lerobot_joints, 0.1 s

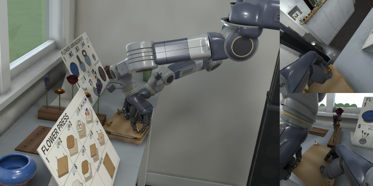R joints 49 40 -106 91 28 -31 63, 450 30 56, -9 57 -82, 98 18 1, 10, tips 20 28 123, 17 62 123, 7 44 73, -10 41 65, -21 39 58. L joints 16 75 -114 66 108 -92 -145, 391 123 63, 0 0 -100, 97 -25 0, 6, tips 19 -32 124, 15 -63 126, 7 -44 72, -10 -40 64, -21 -39 58. Torso joints 656. Base. Camera 73 1392 730, 23 -90 -37, -96 -28 9
{"right_j1.pos": 48.7, "right_j2.pos": 39.7, "right_j3.pos": -106.1, "right_j4.pos": 90.9, "right_j5.pos": 27.6, "right_j6.pos": -31.3, "right_j7.pos": 63.0, "right_grip.pos": 10, "right_thumb_x.pos": 19.9, "right_thumb_y.pos": 28.0, "right_thumb_z.pos": 122.7, "right_index_x.pos": 17.2, "right_index_y.pos": 62.0, "right_index_z.pos": 122.9, "right_middle_x.pos": 6.6, "right_middle_y.pos": 43.6, "right_middle_z.pos": 72.8, "right_ring_x.pos": -9.6, "right_ring_y.pos": 40.6, "right_ring_z.pos": 64.6, "right_little_x.pos": -21.2, "right_little_y.pos": 39.2, "right_little_z.pos": 58.1, "left_j1.pos": 16.1, "left_j2.pos": 75.3, "left_j3.pos": -113.9, "left_j4.pos": 66.1, "left_j5.pos": 107.7, "left_j6.pos": -92.2, "left_j7.pos": -145.2, "left_grip.pos": 6, "left_thumb_x.pos": 18.7, "left_thumb_y.pos": -32.0, "left_thumb_z.pos": 124.3, "left_index_x.pos": 15.4, "left_index_y.pos": -62.6, "left_index_z.pos": 125.7, "left_middle_x.pos": 6.6, "left_middle_y.pos": -43.6, "left_middle_z.pos": 72.5, "left_ring_x.pos": -9.7, "left_ring_y.pos": -40.5, "left_ring_z.pos": 64.5, "left_little_x.pos": -21.0, "left_little_y.pos": -39.0, "left_little_z.pos": 58.2, "t1.pos": 655.9, "forward.pos": 0.0, "left.pos": 0.0, "turn_left.pos": 0.0}

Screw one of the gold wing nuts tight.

{"right_j1.pos": 48.1, "right_j2.pos": 39.1, "right_j3.pos": -106.3, "right_j4.pos": 89.4, "right_j5.pos": 27.1, "right_j6.pos": -31.5, "right_j7.pos": 62.8, "right_grip.pos": 22, "right_thumb_x.pos": 15.3, "right_thumb_y.pos": 21.7, "right_thumb_z.pos": 124.0, "right_index_x.pos": 15.0, "right_index_y.pos": 71.6, "right_index_z.pos": 124.8, "right_middle_x.pos": 6.6, "right_middle_y.pos": 43.6, "right_middle_z.pos": 72.9, "right_ring_x.pos": -9.6, "right_ring_y.pos": 40.7, "right_ring_z.pos": 63.9, "right_little_x.pos": -21.0, "right_little_y.pos": 39.4, "right_little_z.pos": 57.5, "left_j1.pos": 17.8, "left_j2.pos": 74.7, "left_j3.pos": -112.9, "left_j4.pos": 66.0, "left_j5.pos": 108.7, "left_j6.pos": -91.5, "left_j7.pos": -141.8, "left_grip.pos": 21, "left_thumb_x.pos": 14.7, "left_thumb_y.pos": -21.0, "left_thumb_z.pos": 124.3, "left_index_x.pos": 14.4, "left_index_y.pos": -72.6, "left_index_z.pos": 125.7, "left_middle_x.pos": 6.6, "left_middle_y.pos": -43.6, "left_middle_z.pos": 74.5, "left_ring_x.pos": -9.7, "left_ring_y.pos": -40.5, "left_ring_z.pos": 66.5, "left_little_x.pos": -20.9, "left_little_y.pos": -39.0, "left_little_z.pos": 59.0, "t1.pos": 655.1, "forward.pos": -0.1, "left.pos": 0.0, "turn_left.pos": 0.0}
